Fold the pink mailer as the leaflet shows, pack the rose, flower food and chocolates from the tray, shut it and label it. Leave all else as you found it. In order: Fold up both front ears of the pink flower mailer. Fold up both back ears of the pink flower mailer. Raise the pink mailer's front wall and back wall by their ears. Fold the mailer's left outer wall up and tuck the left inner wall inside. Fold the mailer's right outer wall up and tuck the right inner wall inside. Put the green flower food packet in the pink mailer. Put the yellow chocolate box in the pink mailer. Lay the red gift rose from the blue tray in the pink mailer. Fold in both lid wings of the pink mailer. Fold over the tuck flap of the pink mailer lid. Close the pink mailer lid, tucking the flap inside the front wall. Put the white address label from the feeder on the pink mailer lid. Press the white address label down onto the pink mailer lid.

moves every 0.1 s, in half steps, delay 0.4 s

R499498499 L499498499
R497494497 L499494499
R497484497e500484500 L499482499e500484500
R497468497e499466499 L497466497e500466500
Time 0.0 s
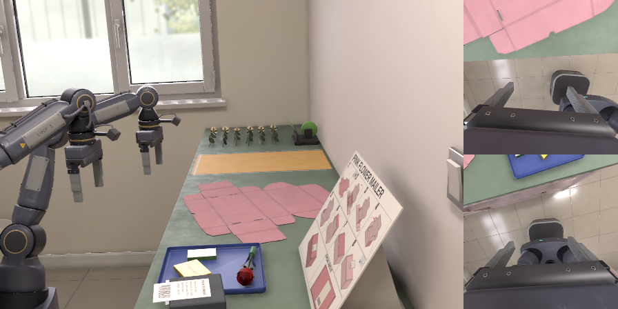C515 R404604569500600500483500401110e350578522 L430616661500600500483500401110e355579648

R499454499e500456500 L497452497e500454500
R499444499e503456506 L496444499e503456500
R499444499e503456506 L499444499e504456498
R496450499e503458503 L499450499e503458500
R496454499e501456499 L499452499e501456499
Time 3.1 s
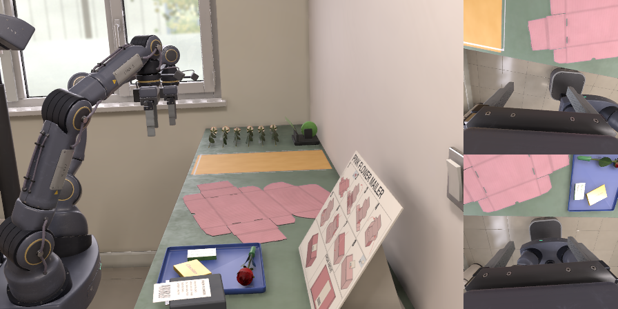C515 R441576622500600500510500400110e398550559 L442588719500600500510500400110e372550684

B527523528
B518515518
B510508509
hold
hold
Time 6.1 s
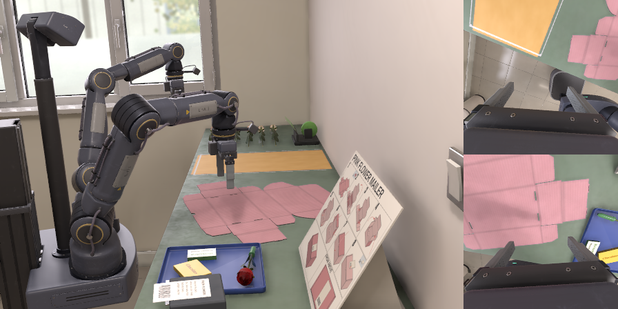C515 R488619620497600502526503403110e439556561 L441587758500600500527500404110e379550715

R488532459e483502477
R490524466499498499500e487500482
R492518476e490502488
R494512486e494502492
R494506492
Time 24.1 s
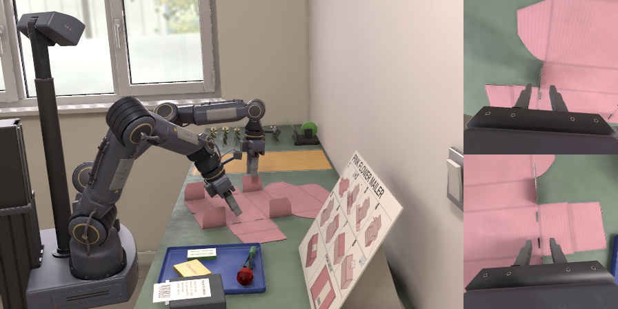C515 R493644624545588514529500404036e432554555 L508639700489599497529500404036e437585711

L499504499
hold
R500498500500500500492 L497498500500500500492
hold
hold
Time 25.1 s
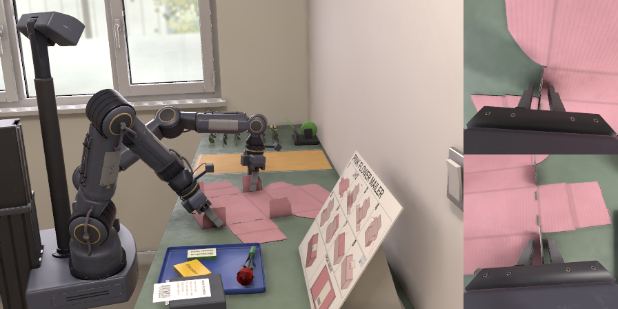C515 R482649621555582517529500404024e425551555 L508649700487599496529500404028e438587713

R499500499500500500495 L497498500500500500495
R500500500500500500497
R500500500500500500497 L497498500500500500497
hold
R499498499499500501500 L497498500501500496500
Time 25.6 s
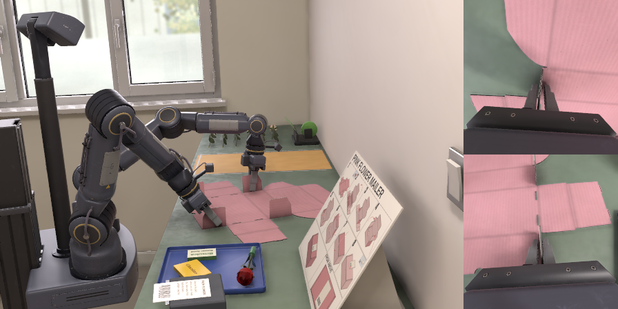C515 R482649621555582517529500404004e425551555 L508650700486599496529500404006e438588713

R501496499495502514500 L497496500505500486500
R504492498490502529500 L497492500509500476497
R506492500487502537500 L494490500510502468500
R504492501486502539500e552526496 L494490500510502468500e446454526
R503492500487502540500e559530498 L493490499510502468500e448460521
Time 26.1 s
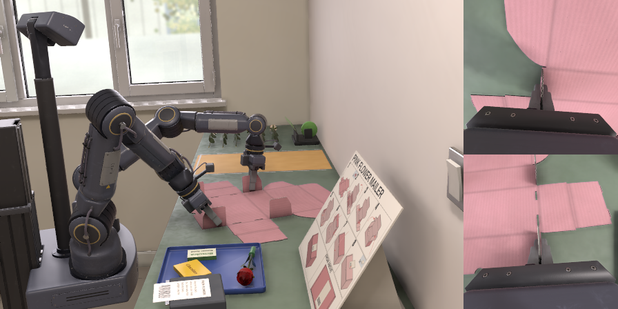C515 R482649621552584516529500404002e426551555 L508649700491600497530500404003e436585714

R504492501487502540500e565534503 L493490499511502467500
R504494501487502540500 L493490499510502466500
R504494501486502539500 L493490499510502466500
R507494501486502539500 L493492499510502466500
R507496501487502540500 L491492498510500468500
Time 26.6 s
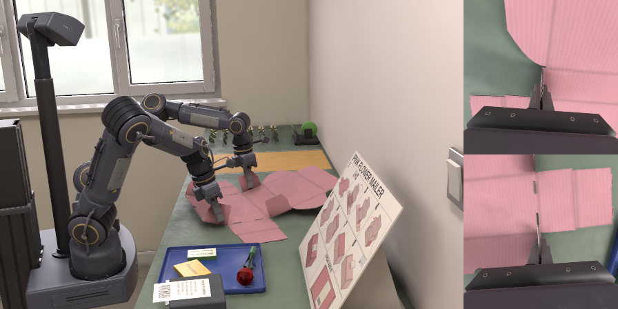C515 R483646622520598506530500405002e438557555 L507647700518598506530500405002e423573719

R507498501487502540500 L494494497508500480500
R507498501487500540500
R507498501486500539500
R507500501486500539500
R507500501486500539500e557558542
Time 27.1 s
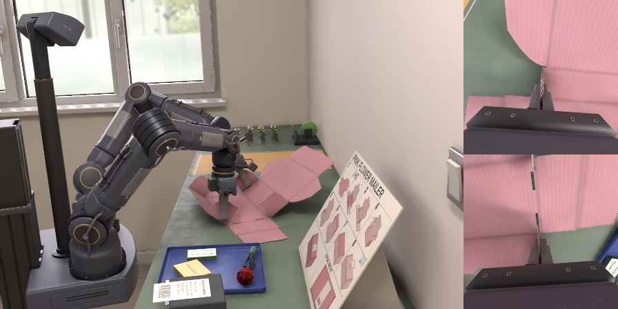C515 R485645622489599497529500404002e451565559 L505645699542590513530500405002e413565719

R507502501486502539500
R507502501487502540500
R506502503489500536522
R501502501492500523500
hold
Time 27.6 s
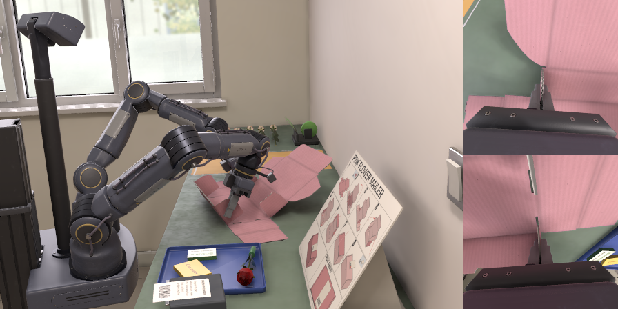C515 R488645623452587485530500404002e468580571 L505645699543590513530500405002e412564718

hold
hold
L499500501
hold
hold
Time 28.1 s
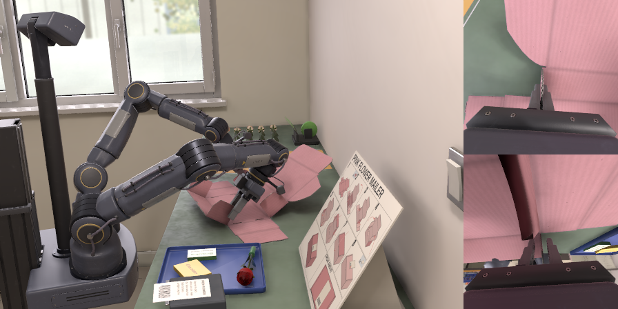C515 R489645623438576481529500404024e473587577 L505645699543590513530500405002e412564718

hold
R513498504501500493500
R530496509504500484500
R546494515507500474500
R556494519510500468500
R563492520510500466500
R566492520511500464500
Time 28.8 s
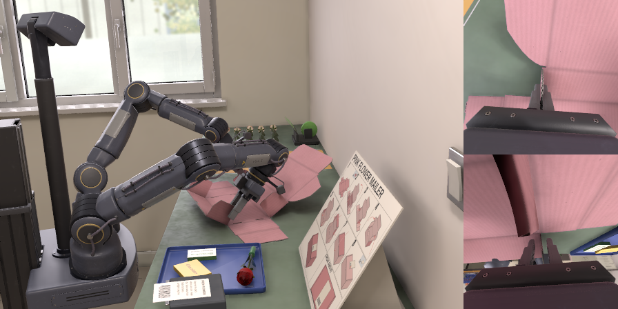C515 R491645624441578482529500404024e473587578 L505645699542590513530500405002e412564719

R564490519511500464500
R566488520511500464500
R565490521510500466500
R560490520510500468500
R547490514509500473500
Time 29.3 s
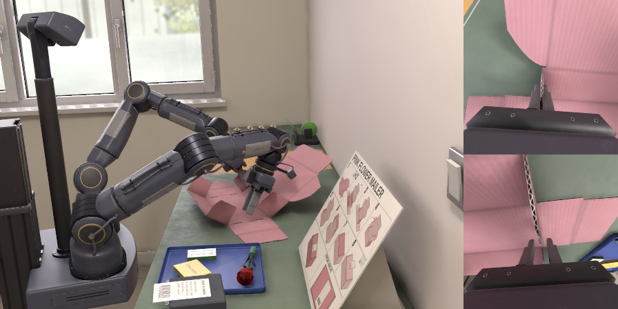C515 R505644628462592488529500404024e472584580 L505645699542590513530500405002e412564719

R532492510506500481500
R516496504502500489500
hold
hold
R500500503500498503500
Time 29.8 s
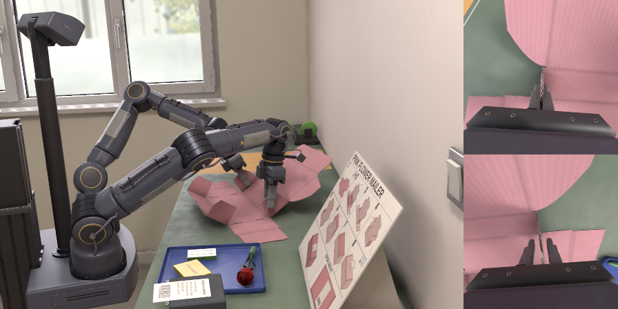C515 R521641633489599496529500404024e470581581 L505645699542590513530500405002e412564719

R502500504499498504492
R502500504499498504500
hold
hold
R497498500500500500493
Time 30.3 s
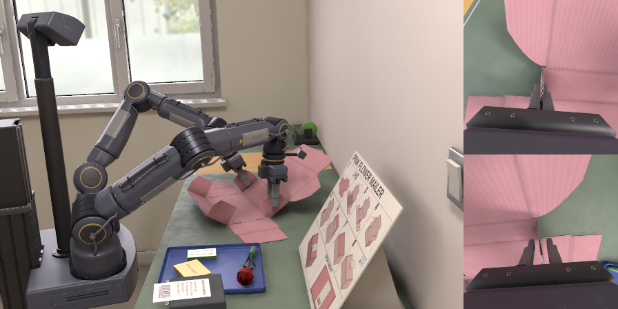C515 R523641634493600497530500405024e470582582 L505645699543590513530500405002e412564719

hold
R499498499500500500497
hold
R499500499500500500497 L500498500501502499522
hold
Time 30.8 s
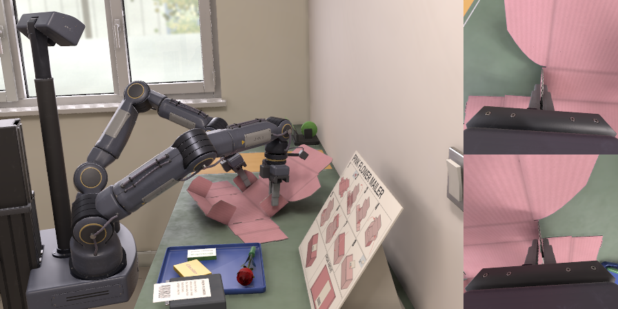C515 R524641634491600497530500405008e471582583 L505645699542590513530500405002e412564719

hold
hold
hold
L499498499500500497500
L494496497
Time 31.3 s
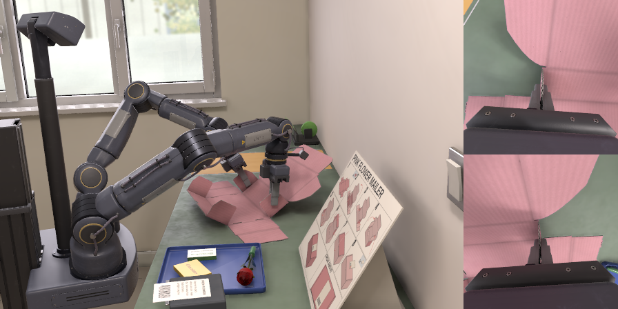C515 R524641634491600497530500405002e471583583 L505645699542590513529500404012e412564719

L480486495
L464472489501498499500
R496498499501500493500 L441460481
R494498497502500489500 L424458476501498496500
R493498496505500483500 L408468473
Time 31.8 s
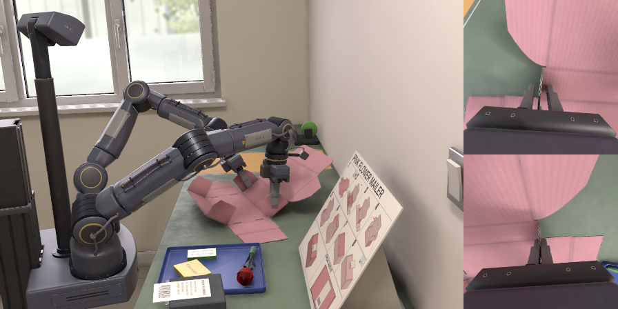C515 R524641634490599497530500405002e471583583 L505645699544589513529500404024e411564719

R493500496508498480500 L405488470503500494500
R491500498509498476500 L411504470504500487500
R491500498507500474500e474472457 L423512475506500479500
R490500496507500474500 L443516483509500473500
R490500496507500474500 L459518489512500470500
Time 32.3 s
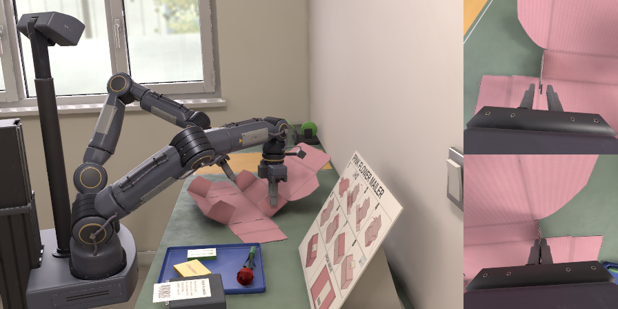C515 R523641634496600498530500404002e469580580 L490637695546588514530500405024e397555716

R491500498508500477500 L468520490510500468500
R494500497506500481500 L473518491509500470500
R496500499504500487500 L480512492507500474500
R496500499502500491500 L487506493505500483500
R499500499501500493500 L493502496504500490500
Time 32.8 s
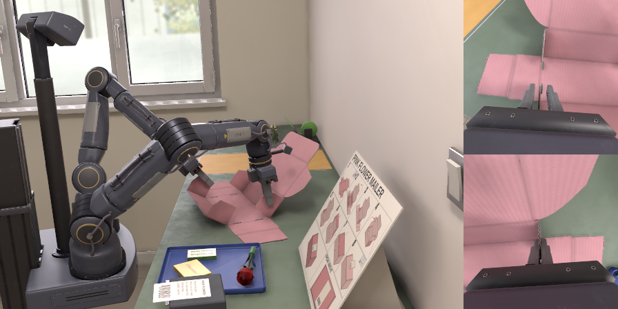C515 R520640633517598505530500405002e462572570 L472640689562576520530501405024e382549711

R499500499 L496500499501500496500
hold
hold
hold
L497498500499500501492
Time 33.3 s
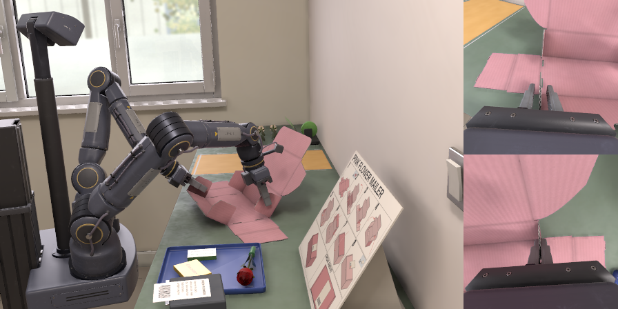C515 R519640633527596508530500405002e457568566 L467643688575561524530500405024e385549710

hold
hold
hold
hold
L499498499500500500493
hold
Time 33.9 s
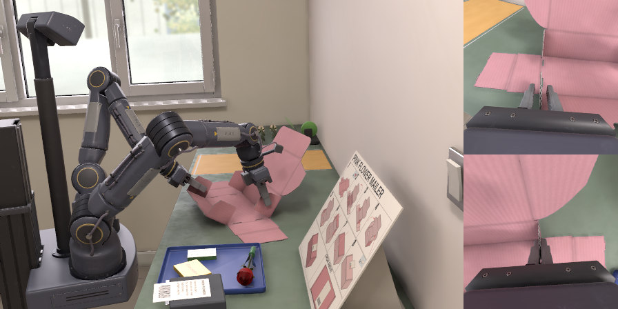C515 R519640633528596508530500405002e457568566 L467643688575562523530500405024e384549710

L499498499501500499497
hold
L497500500500500500497
hold
hold
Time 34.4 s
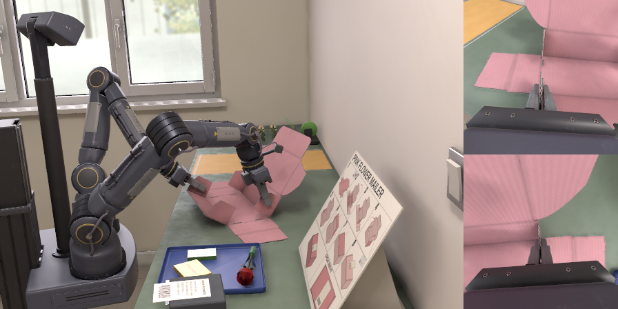C515 R519640633528596508530500405002e457568566 L467643688575562523530500405008e384549710

L499500501500500503500
L503500503496500516500
L507502504491498530500
L509502505487498537500
L509502505489498539500e509508511
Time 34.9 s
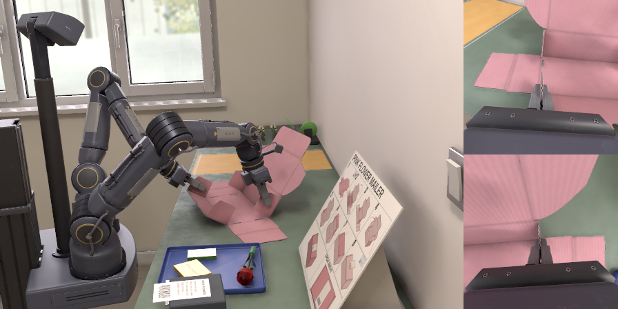C515 R519640633527596509530500405002e457568566 L467643688575562523530500405002e384549710

L509504505489500539500
R501500499501500496500 L510504504489500539500
R497500497504500487500 L510506504489500539500
R493500496506500476500 L509506502489500539500
R490502493509500467500 L509508502489500539500
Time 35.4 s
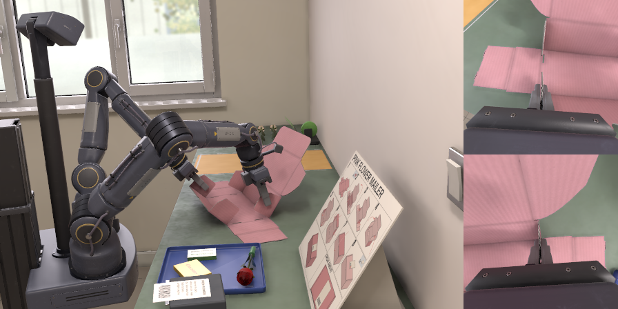C515 R519640633527596509530500405002e457568566 L469643688558579518530499405002e382549711

R487502493510500463500 L509508502489500539500
R486504492511500461500 L507510504489500539500
R486504492511500461500 L506510503489500539500
R487506491511500461500e467478500 L506512503489500539500
R488506492510500463500 L504510504489500536500
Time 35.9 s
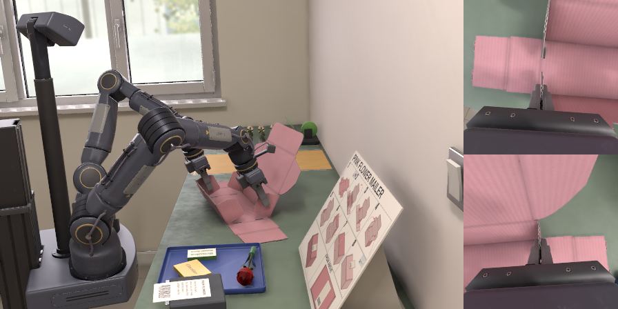C515 R518641633540591512530500405002e452564564 L472644689528596508530500405002e393554715

R488506495509500470500 L503508503492500523500
R490506496506500476500 L499504501
R496504499505500486500
R499502499502500491500 L497502500500500500534
L497502500
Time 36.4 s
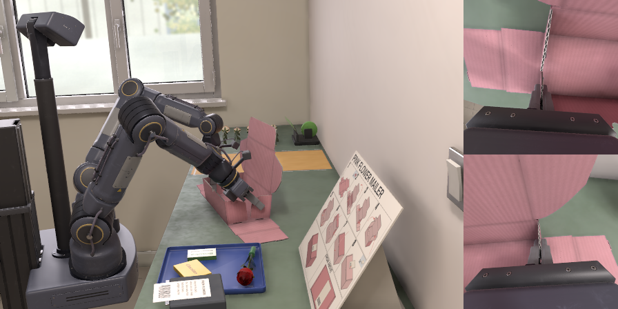C515 R514642631569569522530500405002e441557562 L475646690492600497530500405002e411564719

hold
hold
hold
hold
hold
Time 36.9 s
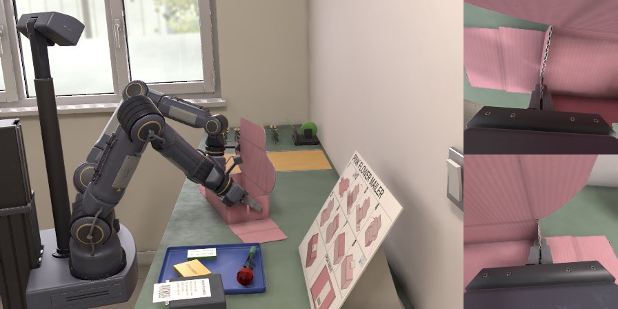C515 R513642631573564524530500405002e442557562 L475646690490599497530500405002e411564719

hold
hold
hold
hold
L526490507504500490500
L551480509505500483500
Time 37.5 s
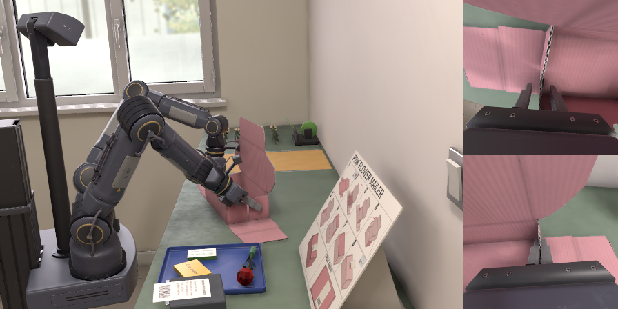C515 R513642631574563524530500405002e442557562 L475647690490599497530500405036e411564719

L557470482505500486500e522508488
L545460460504500490500
L520434475
L498414517500500497492
L478436562496500499500
L470472592493500499500
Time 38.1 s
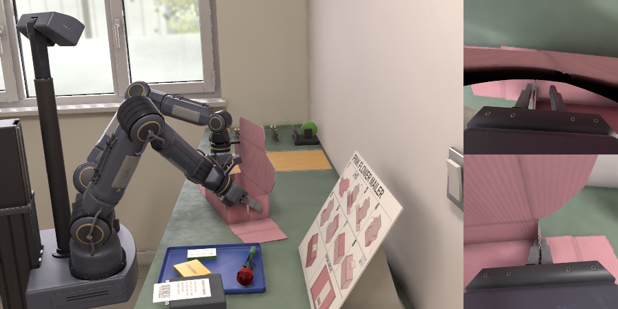C515 R513642631574563524530500405002e441557562 L485642687499600500530500405036e415565716

L466498605491500498500
L463504608491500498492
R500504497504502496500 L463508605491500498492
R500504497507502498500 L463510608491500498492e456506536
R501504496511500500500 L466520602490500496492
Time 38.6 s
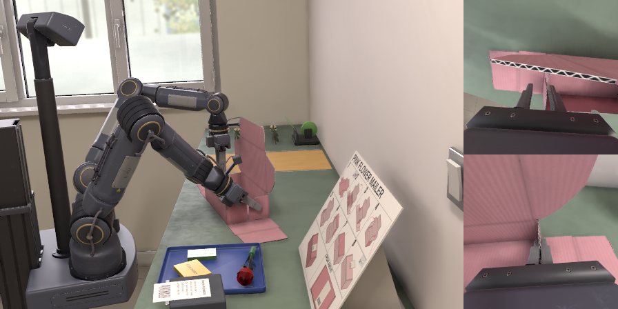C515 R513642631574563524531500405002e441557562 L481629703501600496530495405028e404561721

R501502496513500498500 L470536592490500496493
R501502496513502498500 L477562566490500496495
L486582542490500496497
R500504497506500497500 L494576519491500498497
L495558509494500497500
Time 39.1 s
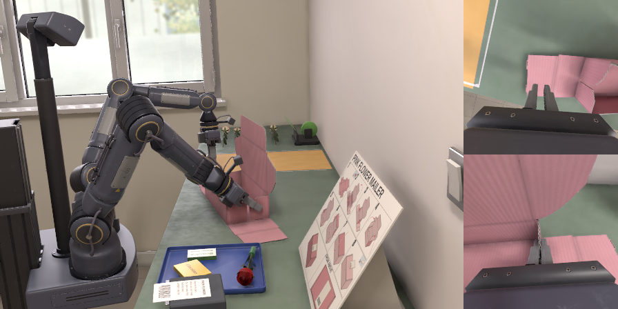C515 R513642630573563527530506405002e441557561 L472634729504599487530486406008e393562729

L497530500
hold
hold
hold
L499498499
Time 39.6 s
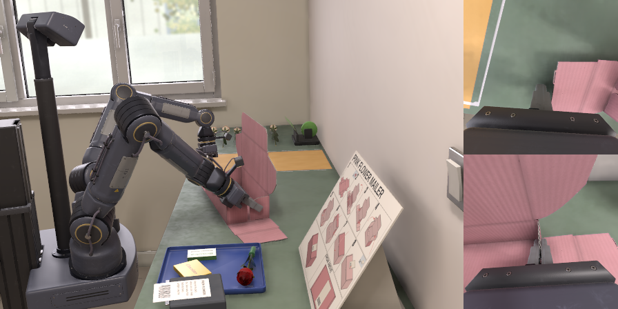C515 R513642630572563529530509405002e440557560 L470651735506598480529479407000e394567735

hold
hold
L500498497
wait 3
L502498489496500499500
R500504500 L505494477491500498500
R497504503493500493500 L507480471483500495500
R497504506484500491500 L507464469477500492500
R497502506487500491500 L511462459477500492500
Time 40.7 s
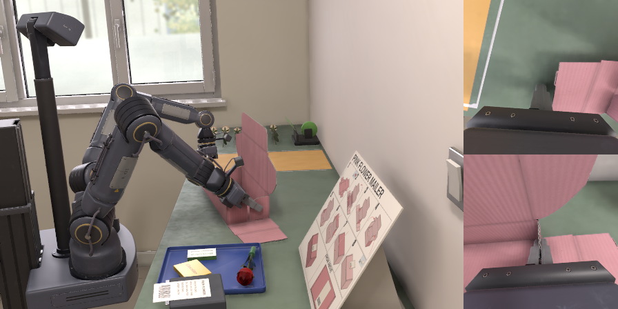C515 R513642630572563529530509405002e440557560 L471651734507598479529478407000e394567735

L515470451483500495500
L516486447483500495500
L516496447484500494500e505512510
L514478450491500498500
L513456447504502501500
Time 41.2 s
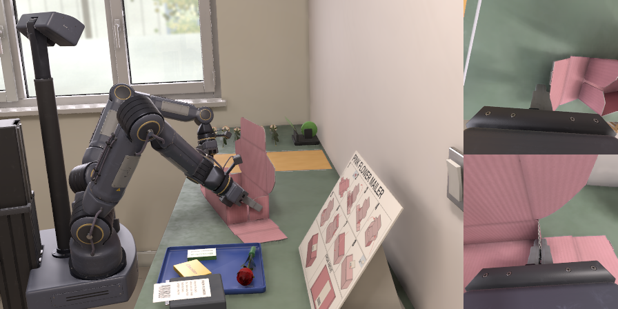C515 R513642631574563523530500405002e441557562 L473644726511593464528462412000e392567735

L516442441514502505500
L519438436521500506540
L520450431526500507540
L520464434529500507540
L512480457520500505540
